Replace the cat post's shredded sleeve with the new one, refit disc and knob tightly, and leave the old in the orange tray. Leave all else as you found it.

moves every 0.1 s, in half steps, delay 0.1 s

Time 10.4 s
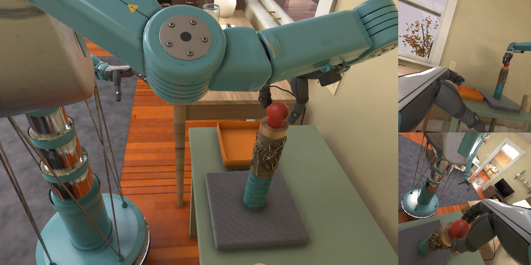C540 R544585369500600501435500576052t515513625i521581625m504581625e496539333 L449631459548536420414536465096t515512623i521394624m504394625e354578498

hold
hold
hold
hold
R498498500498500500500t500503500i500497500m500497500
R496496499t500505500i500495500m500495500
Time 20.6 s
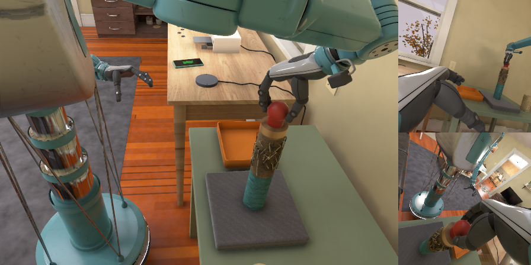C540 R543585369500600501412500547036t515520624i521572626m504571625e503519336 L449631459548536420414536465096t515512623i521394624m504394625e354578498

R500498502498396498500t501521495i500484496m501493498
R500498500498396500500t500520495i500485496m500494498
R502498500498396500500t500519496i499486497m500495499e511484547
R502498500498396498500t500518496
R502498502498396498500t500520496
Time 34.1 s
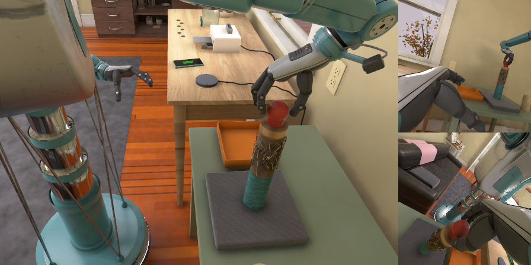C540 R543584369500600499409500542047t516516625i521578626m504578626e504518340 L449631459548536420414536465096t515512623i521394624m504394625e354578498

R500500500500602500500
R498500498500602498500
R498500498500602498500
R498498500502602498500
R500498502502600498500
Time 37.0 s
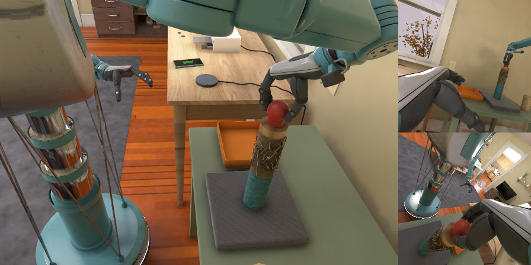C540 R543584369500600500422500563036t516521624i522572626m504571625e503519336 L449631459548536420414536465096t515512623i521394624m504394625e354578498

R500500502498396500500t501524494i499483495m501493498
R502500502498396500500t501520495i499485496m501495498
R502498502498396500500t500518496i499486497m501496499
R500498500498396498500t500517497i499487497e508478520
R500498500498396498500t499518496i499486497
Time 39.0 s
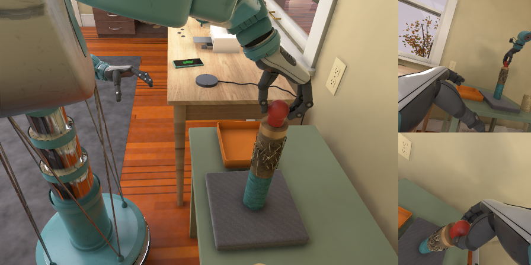C540 R543584369500600499600500503037t515520624i521572625m504572625e483511307 L449631459548536420414536465096t515512623i521394624m504394625e354578498

R500500500502420500500
R500498498502434500500
R500498498502458498500
hold
hold
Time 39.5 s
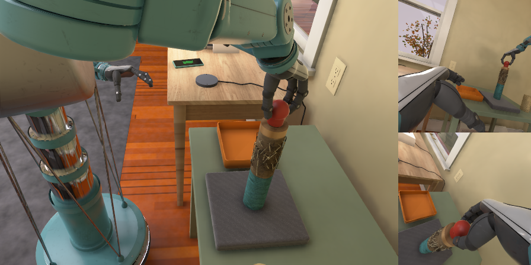C540 R543584369500600500582500557037t515520624i521572625m504572625e478513303 L449631459548536420414536465096t515512623i521394624m504394625e354578498

R502498498500500500500
Rt503523494i500483496m500493498
hold
Rt502521495i499484496m500494498
R500498500500504500500t500510498i499493498m500497499
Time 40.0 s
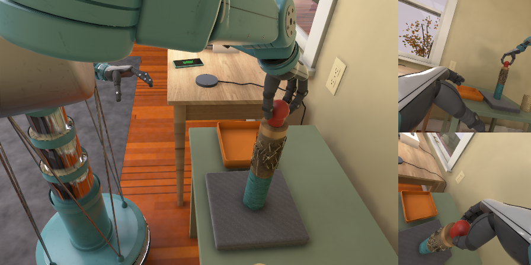C540 R543584369500600500582500557037t516520624i522572625m504572625e478513303 L449631459548536420414536465096t515512623i521394624m504394625e354578498

R500498500500510500500t499500500i499500500m500501500
R500500500500524500500t499499500i500501500
R500500500500538500500t500499500i500502500m500502500
R500500500500560500500t500499500i500502500m500502500
R500500500500582500500t501497500i500503500m500504500
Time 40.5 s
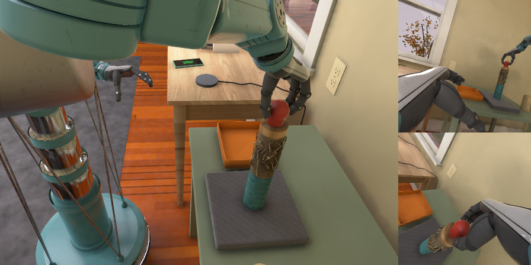C540 R543584369500600499595500531042t515518624i522575626m504574625e480512304 L449631459548536420414536465096t515512623i521394624m504394625e354578498

R500500502500598500500t501496500i499503500
R500500502500606500500t500497500
R500500502500610500500t500499500i500501500
R500502500498610500500t500501500
R500502500498610500500
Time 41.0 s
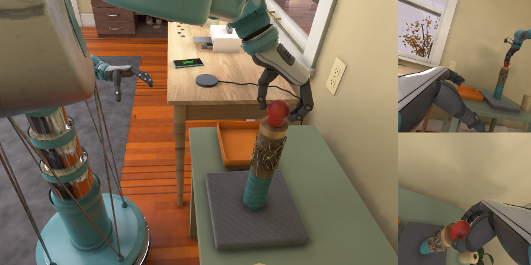C540 R543584369500600501579500439048t515515624i521578626m504577625e495511321 L449631459548536420414536465096t515512623i521394624m504394625e354578498

R498502500498610500500e547502583
R498500502500608502500
R500500502500608502500
R498502502500610502500e525504568
R498502502500610502500e520498563
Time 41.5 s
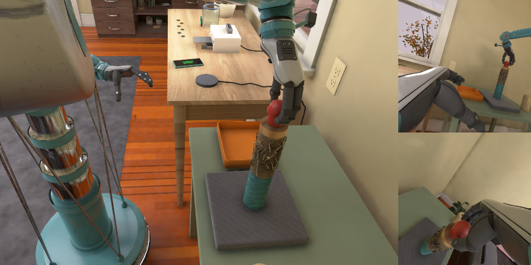C540 R543584369500600500479500402047t515516624i521578626m504577625e505513341 L449631459548536420414536465096t515512623i521394624m504394625e354578498

R500498500500608500500e516498554
R500500500500608500500
R500500500500608500500
R500500500500608500500
R500500500500608500500
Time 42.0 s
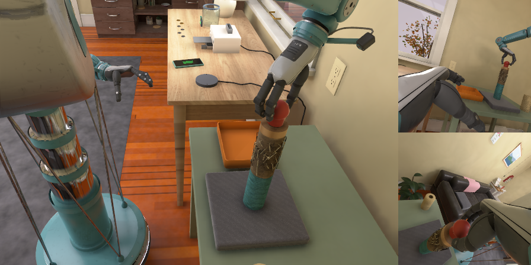C540 R543584369500600500409500458047t515516624i521578626m504577625e507517350 L449631459548536420414536465096t515512623i521394624m504394625e354578498

R500500498500608500500
R500500498500608500500e490502457
R500500498500608498500
R500500498500608498500
R500500498500608500500
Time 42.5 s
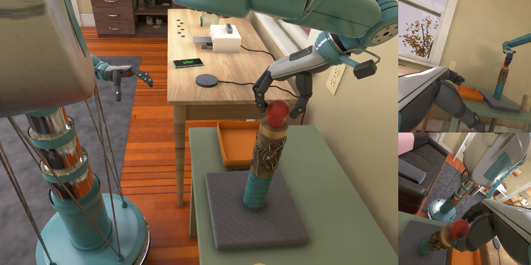C540 R543584369501600499417501555047t515516624i521578626m504577625e503518336 L449631459548536420414536465096t515512623i521394624m504394625e354578498

R500498498502596500500
R498498500502576498500
R498500502502548498500
R500500502502520500500
R500500500500504500500
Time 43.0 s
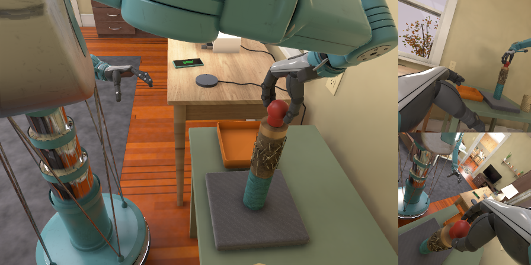C540 R543584369500600500462500592047t515516624i521578626m504577625e495516320 L449631459548536420414536465096t515512623i521394624m504394625e354578498

hold
hold
R500500498500494500500t500505500i500495500m500495500
R500500498500486500500
R500500500500472498500t500505500i500494500m500495500
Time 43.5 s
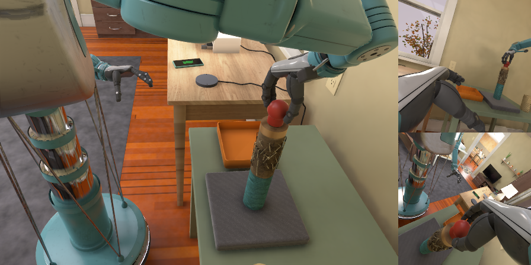C540 R543584369500600500455500589040t516519624i521575626m504574625e495517321 L449631459548536420414536465096t515512623i521394624m504394625e354578498

R500500500500456498500t499500500i500499500m500498500
R500502500500432500500t500513498i499490498m500496499
R500502500498410502500t502527492i499482495m500492497
R500500500498400500500t503537487i499475492m501488496
R500500502498398500500t503534488i499477493
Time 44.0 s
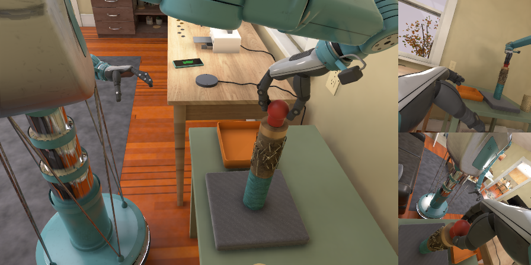C540 R543584369501600501410500544036t516521624i521573625m504572625e504519338 L449631459548536420414536465096t515512623i521394624m504394625e354578498

R500500502498398500500i499476493m501488497
R500500500498398500500t502532490i499477494m500489497
R500500500498398500500t502529491i499479494m500490497
R500500500498398500500t501526492i500482495m501491497
R500500500498398500500t501523494i500484496m501493498
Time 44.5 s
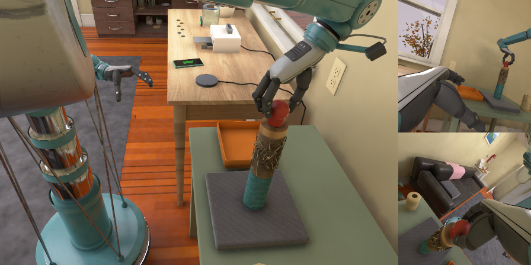C540 R543584369500600500417500444036t516521624i521573625m504572625e507517349 L449631459548536420414536465096t515512623i521394624m504394625e354578498

R500500500498398500500t500521495i500485497e495468483
R500500500500400500500t500520495i499486497m500494498
R500500500500400500500t501519495
R500500500500400500500t501519496i499487497
R500500500500400500500t501522495i499485497
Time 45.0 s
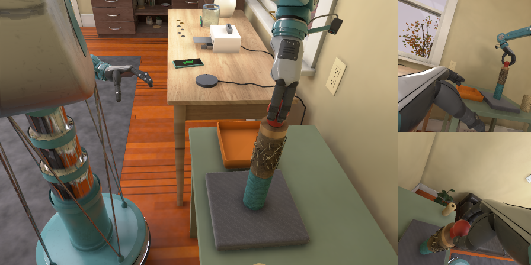C540 R543584369501600500498500400037t515520624i521573625m504572625e505510342 L449631459548536420414536465096t515512623i521394624m504394625e354578498

R500500500500400500500t502525494i499483496m501492498
R500500500500400500500t502526493
R500500498500400500500
R500500498500400500500t502525494
R500500500500400500500
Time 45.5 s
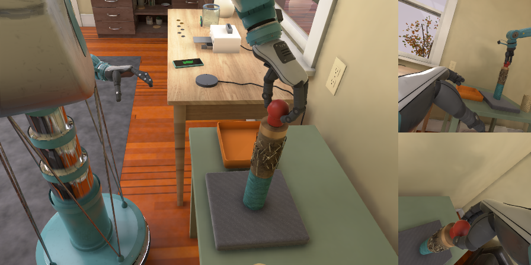C540 R543584369501600500574500432037t515521624i521572626m504572625e497508324 L449631459548536420414536465096t515512623i521394624m504394625e354578498

R500500500500400500500
R500500498500398500500t502523494i499484496m500493498
R500500498500400500500i499485496
R500500498500406500500t502522494
R500500498502412500500
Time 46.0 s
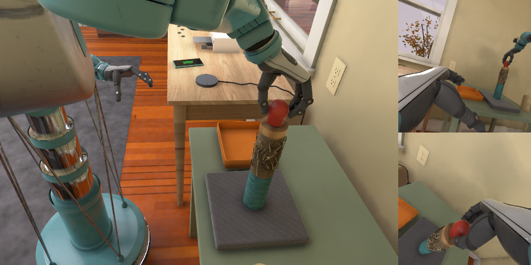C540 R543584369500600499596500527037t515521624i521573625m504572625e482511306 L449631459548536420414536465096t515512623i521394624m504394625e354578498

R500498498502428500500
R502492498502450500500
R502492498500470500500t502523494i499484496
hold
hold
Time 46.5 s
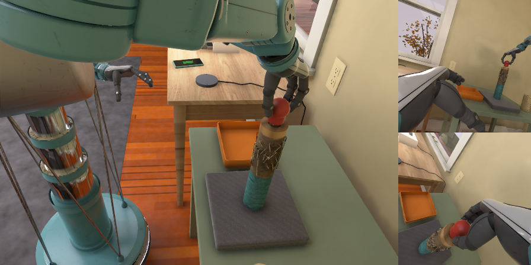C540 R543583369501600500582500557037t515521624i521573625m504572625e478513302 L449631459548536420414536465096t515512623i521394624m504394625e354578498

R502496500
R500482500500500500500
R496468501
R488466518500504500500
R478472540500510500500
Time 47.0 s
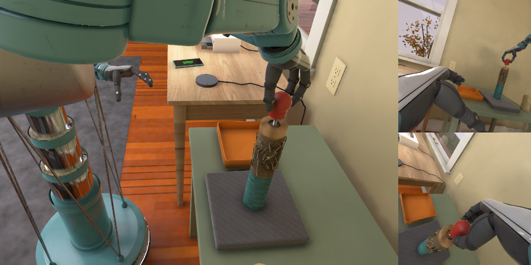C540 R542577370501600500583499556036t515521624i521572625m503572625e477512302 L449631459548536420414536465096t515512623i521394624m504394625e354578498

R466484567500518500500
R456496587500526500500
R452506597500530500500
R453520595500532500500
R466546577500534500500
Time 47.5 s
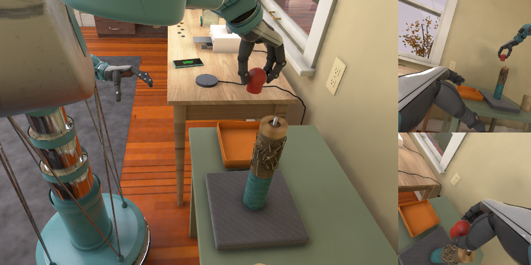C540 R530578395501600499594499533036t515521624i521572625m503572625e491509315 L449631459548536420414536465096t515512623i521394624m504394625e354578498

R483572554502536500500
R502594523502536500500
R515604499502532500500
R521608486500530500500e518546542
R524608482500528500500e514548543
